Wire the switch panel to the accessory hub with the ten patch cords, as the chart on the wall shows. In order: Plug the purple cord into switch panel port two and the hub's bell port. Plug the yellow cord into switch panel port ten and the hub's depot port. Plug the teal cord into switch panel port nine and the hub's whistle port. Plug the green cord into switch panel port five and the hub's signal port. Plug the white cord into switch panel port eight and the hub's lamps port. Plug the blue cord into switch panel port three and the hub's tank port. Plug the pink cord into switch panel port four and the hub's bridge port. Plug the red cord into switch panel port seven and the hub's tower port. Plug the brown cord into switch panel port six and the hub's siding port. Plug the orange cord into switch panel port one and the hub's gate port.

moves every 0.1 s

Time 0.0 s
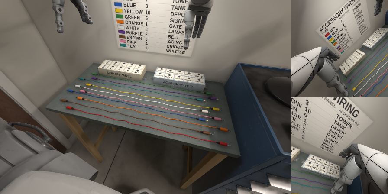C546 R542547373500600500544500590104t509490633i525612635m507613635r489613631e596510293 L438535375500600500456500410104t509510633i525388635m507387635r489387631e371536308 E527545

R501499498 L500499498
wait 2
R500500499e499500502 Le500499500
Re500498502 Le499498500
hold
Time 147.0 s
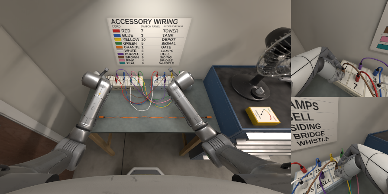C555 R550655397465587536571499571005t516535634i517567635m506546581r489543571e579635280 L435656396535586536573500431004t516463634i518434636m507451568r489454560e425636274 E500554

R511467489499498498500i499500500m500502503 L494471490499501503500t500501500i499499500m500499504r500502505e488495505
R512464485497497494500i500499501m500501500e517492508 L494468488497503507500m500501504r500503507e487493508
R514465482495495489500m500500498 L496468485495505511500t500500501i500502500m500502508r500502507e487491511
R516469479493494485500 L498469483493506514500m500501507r500501505e486490512
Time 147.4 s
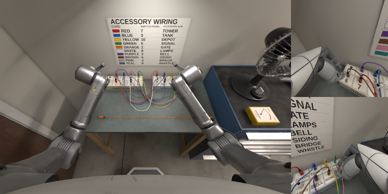C555 R555642391472590532568495573006t516535634i517567636m506548583r489543571e585633282 L432643391528591532570504428005t516464634i517433636m507453573r489457567e419634276 E500554

R518477474492493484500m500499498 L502474477493507516500m500499504r500500504
R520485471492493484500 L504481471493508517500m500500502
R522493468492493483500m500500499 L504489467492508517500m500500502
R522497468492493483500m500500499 L505496466492507517500
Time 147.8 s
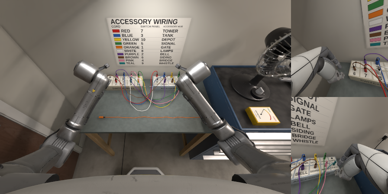C555 R565635379492598520558488581005t516535634i517566636m506547581r489543571e595630281 L432635379507598520560512421005t516465634i517434636m507453578r489457571e414632276 E500554

R523501468492493483500 L505501465492507517500m500500502
R522503468492493483500e527493488 L505503465492507516500e488499494
R522503468492493484500e528492487 L504503466492507516500
R522502468492493484500 L504504465492507516500
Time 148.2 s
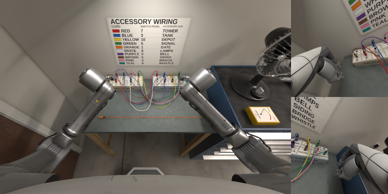C555 R575636366515598510546484587005t516535634i517566636m506547581r489543571e606628275 L433636364485598510548517414005t516465634i517434636m507453580r489457571e409632273 E500554

R522503467492493483500 L504504464492507517500
R522504467492493483500 L504504465492507517500
R523504468492494483500 L505506465492507516500
R522504468492494484500 L504508466492507516500e504507486
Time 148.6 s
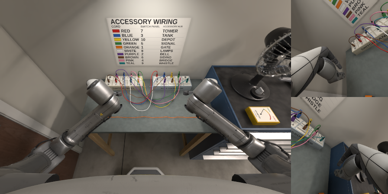C555 R585638354536593504534483593005t516535634i517566636m506547581r489543571e617624267 L434637351464593504536517408005t516465634i517434636m507453580r489457571e406633269 E500554

R521508468492493484500 L504514468492507517500e513513479
R520514470493493484500 L504521472492507517500e516515474
R516524477493493484500 L504528480492507517500e517513474
R510533484492494483500 L503533488493507516500e517512475
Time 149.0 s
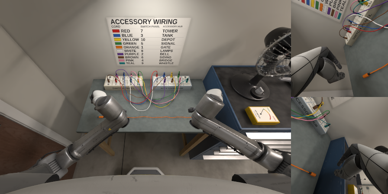C554 R596644340560580500518487597005t516535634i517566636m506547581r489543571e626620259 L435646337440580498521513403005t516465634i517434636m507453580r489457571e411638258 E500554

R504538491492494483500 L502536494493507516500e517510478
R499540497493493484500 L501536498493507516500e518509481
R497535499493493485500 L501531499493507516500e516507486
R497528499493493485500 L501526498493507516500e508503494
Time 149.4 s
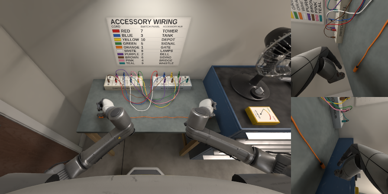C555 R598660338578562499506494600005t516535634i517566636m506547581r489543571e624621259 L435660336422563497508505400005t516465634i517434636m507453580r489457571e419642250 E500554

R498519499495495487500 L501517498495506513500e500499501
R499512498496496491500 L500510499497504509500
R498505499498498495500 L499505499498502505500
R499501499499499499500
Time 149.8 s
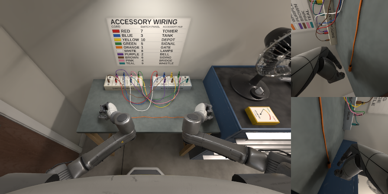C555 R598665338587550500500500600005t516535634i517566636m506547581r489543571e622622261 L435665336414550498502500400005t516465634i517434636m507453580r489457571e419642250 E500554

hold
hold
L500500499
hold
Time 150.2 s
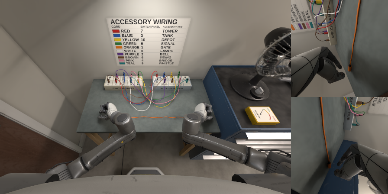C555 R598666338587550501499500600005t516535634i517566636m506547581r489543571e622622261 L435665336413550498502499400005t516465634i517434636m507453580r489457571e419642250 E500554

R499501499 L500502499
R499505499 L499506499
R498509499 L499510499
R498512500 L500512499
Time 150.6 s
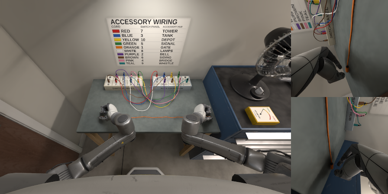C555 R597668338587550500499500600005t516535634i517566636m506547581r489543571e621623261 L435668336413550498502499400005t516465634i517434636m507453580r489457571e419642250 E500554

R499512500 L500513499
R500511499e497502503 L500512499
R499508499 L500510499
R499505499500501500500 L500506499
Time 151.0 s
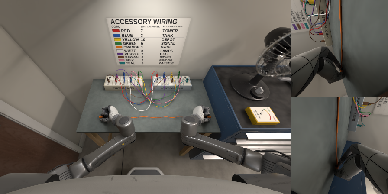C555 R597673338587550500500500600005t516535634i517566636m506547581r489543571e620624261 L436673336413550498502499400005t516465634i517434636m507453580r489457571e420643249 E500554

R499503499 L499503499
L499502499
hold
Rt500501500
Ri500500499
Rt501504500i501495500 Lt501497500i501504500
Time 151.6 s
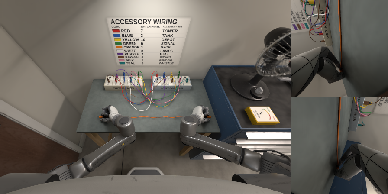C554 R597674338587550500500500600005t516535635i517566635m506547581r489543571e619625262 L436673336413550499502500400005t516464634i517434636m507453580r489457571e420643250 E500554

Rt501506500i501494500 Lt501495500i501506500
Li501506500
Rt501507499i501492499 Lt501494499i501508499
Rt501505498i501493498 Lt501493500i501509499
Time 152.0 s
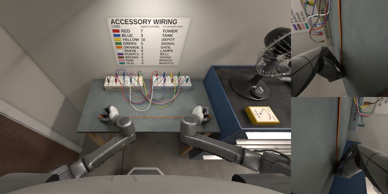C554 R597673338587550500500500600002t516537635i517563637m506547580r489543571e619625262 L436673336413550499501500400003t516463635i517436637m507453580r489457571e420643250 E500554

Rt501512496i502487496m500500497r500500498 Lt501496499i501507499
Rt502518494i503482493r500500497 Lt501491497i502511496m500500499r500500499
Rt502519493i504481492m500500496r500500497 Lt502485494i503516493m500500496r500500497
Rt502519493i504480492m500500497r500500497 Lt502479492i503519492
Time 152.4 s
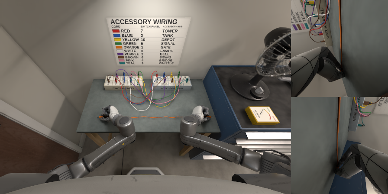C554 R597673338587550500500500600000t517539635i517561636m507547577r489544569e619624262 L436673336413550499501500400001t516463635i517440637m507453579r489457570e420643250 E500554

Rt502519493m500500497r500500497 Lt502479493m500500496r500500497
Rt501518494m500500497r500500497 Lt502480494i504522492m500500497r500500497
Rt502518494m500500497r500500497 Lt502480494m500500497r500500497
Rt502518494m500500497r500501497 Lt502481493m500500497r500500497
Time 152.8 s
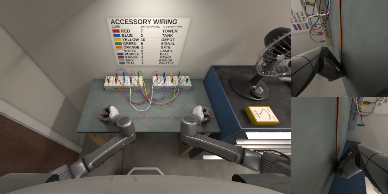C554 R597673339587549500501499600000t517539634i519562636m507547573r489544565e619624262 L436673336413550499502500400000t517461635i517438637m507453574r489457566e420643250 E500554

Rt502518494m500500497r500501497 Lt502481493m500500497r500499497
Rt502518494m500500497r500501497 Lt502480493m500500497r500499497
R498501499 L498501499t502481493m500500497r500499497
R496497499t503518494m500501498r500501498 L498497499t502481493m500500497r500499498
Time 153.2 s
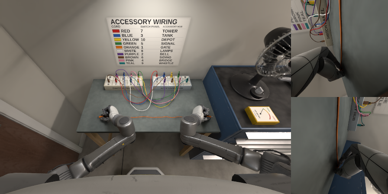C554 R597673339587549500501500600000t517539634i519562636m507547570r489545561e619624262 L436673336413550499501500400000t517461635i518438637m507453570r489455562e420643250 E500554

R492490499500500502500 L498488499500500498500t502481493m500499498r500499498
R487479499502501505500 L499476499502498495500t502483494i502520492m500499498r500499499
R483469498504503508500t502513496i499485495m500501499r500501500 L499467499504496491500t502485495i502518493r500498499e499498502
R481464498505505512500t502511496i499487495 L498461499505495488500t502483494i503519493e502500502
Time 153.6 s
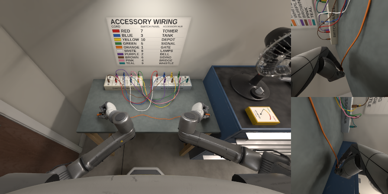C555 R591664338582558499504496600000t517539635i518562636m507549568r489546560e619625262 L435663336419558498505504400000t516462635i517439637m507452568r489453560e419643249 E500554

R479461499506507515500t503513496i501485495 L498457500506494486500t503481493i504520492e510502499
R478460500507507515500t503515495i503483494e480515496 L498456500506493485500t502480493i503521492e515503502
R479461501507507515500t503518494i503482493e468523492 L498457503507493485500t502480493e514501510
R480462502507507515500t504519493i503481492e461525495 L498460509507493485500t503480493e514500518
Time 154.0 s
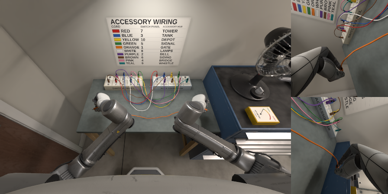C555 R581648338565576498516489598000t517539635i517561636m507549568r489546560e611631260 L435645337435576497516511402000t517461635i517439637m507452568r489453560e424643250 E500554

R481464509507507514500e456522502 L498465518507493485500
R485469520507507514500e452519511 L498475528506493485500
R490478530507506514500e453514515 L498484536506493485500t502483494i503519493
R496487537507506514500e463507519 L498491539507493485500t502484495i503517494
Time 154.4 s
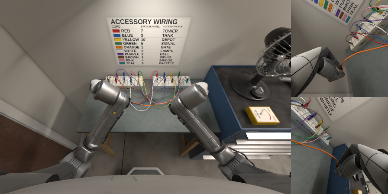C555 R575637348546589500528485595000t517539634i519561636m507549568r489546560e591639263 L436636350455589499530514406000t517461635i517439637m507452568r489453560e431642262 E500554

R500492540507506515500e477500522 L498494539508493485500t502483494i503519493
R502494541508506515500e485496524 L499495538508494485500t503481493i504521492
R503496541508507515500e488495523 L499495538508494485500t503480493i504522492e505491525
R502496541508507515500 L498496539507493485500t503480493e493488526
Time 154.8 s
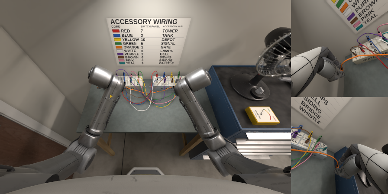C555 R575635364527596505540484590000t517539634i519561636m507549568r489546560e583638273 L436634365473596504541516410000t517461635i519439637m507452568r489453560e436639273 E500554

R502496542508506515500 L497497540507493484500t503480493e483486527
R501496541508506515500 L497497539508494484500e479485525
R502496541508506515500e497490523 L497497539508494484500e479485523
R502496541508506515500e498488523 L497496538508493485500e488486522
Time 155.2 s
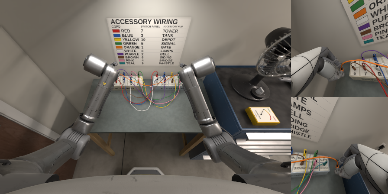C555 R575634385502599514553487584000t517539634i519561636m507549568r489546560e579634283 L435634385498599514555512417000t517461635i520439637m507452568r489453560e429633284 E500554

R504496541508507516500e494489522 L498497539508493484500e500488520
R503497541508507516500e494488521 L499498539508493484500
R502502540509507516500t505518494e504488519 L498503537508493485500e504491515
R503510537509507515500t505518494e506490514 L498512533508493485500e495493510
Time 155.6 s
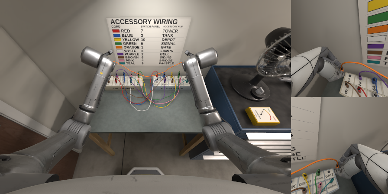C555 R574634403481595525564493577000t517539634i519561636m507549568r489546560e578629292 L436634402519595525566506425000t517461635i520439637m507452568r489453560e429628292 E500554

R503520530508506515500t505518494 L497523525508493485500e496498502
R502530518507506514500t505518494 L497532514508494485500e500506491
R502534508507505512500t505519494e503507489 L498536505506495488500t505480493i501522491e499509487
R501532501505503507500t505519494e509506489 L499531500504497493500t506480493e495507489
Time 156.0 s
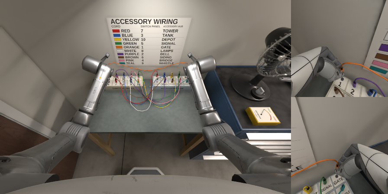C555 R574646411465587534570500572000t517539635i519561636m507549568r489546560e578629291 L436647409534587535572499431000t517461635i521439637m507452568r489453560e428629289 E500554

R502525499t506519494e506503493 L499524498t506480493e493503493
R501517498501501501500t506519493 L499516498t506480493e496501496
R500509499t505516495i501483494 L499509498t506485496i499517494
R500503499t505511497i500488496 Lt505490497i498512495
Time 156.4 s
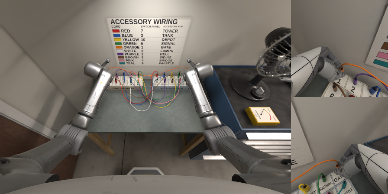C555 R574653411464586536571500571000t517539635i517562636m507549568r489546560e579631288 L435653409535587536572499431000t516461635i520439637m507452568r489453560e426630287 E500554

Rt504509498i501490497 L500500499t504489497i498512496
Rt504509498m500499500 Lt505488497i500512496m500500501r500501501
Rt504509497m500499501 Lt505488497i501511497
Rt504510497 Lt505488496
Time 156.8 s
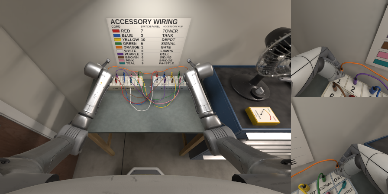C555 R574653411464586536571500571000t517539635i517562636m507548568r489546560e579631288 L435653409535587536572500431000t516461635i517438637m507452568r489454561e426630287 E500554

Rt504509497r500500501 Lt505489497i502512496
Rt504509497 Lt505489497
Rt504509497 Lt505489497
Rt504509498 Lt505489497
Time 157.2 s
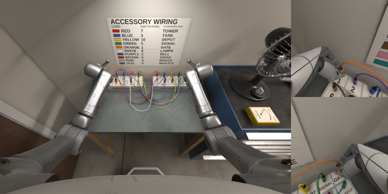C555 R574653411464586536571500571000t517539635i517562636m507548569r489546561e579631288 L435653409535587536572500431000t516462635i517438637m507452569r489454561e426630287 E500554

Rt504509498 Lt505489497
Rt504510498 Lt505489497
R499501498t504510497 L500500499t505489497
R499503498t504510497 L500501499t505489497
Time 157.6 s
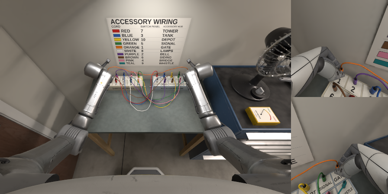C555 R574653411464586536571500571000t517539635i517562636m507548569r489546561e579631288 L435653409535587536572500431000t516462635i517438637m507452569r489454561e426630287 E500554

R500504498t504510497 L500503498t505489497
R500505498t504509497 L500506498t505489497
R500507499t504509497 L500507499t505489497
R500505499t504509497 L500505499t505489497
